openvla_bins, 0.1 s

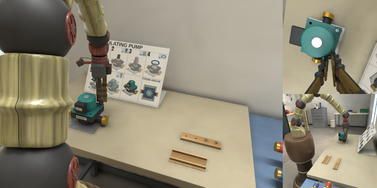R -175 22 999, -5 87 49, 3 -49 87, 8. Base. Camera 618, 4 -87 -49

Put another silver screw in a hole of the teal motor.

128 130 128 128 128 128 0 128 128 128
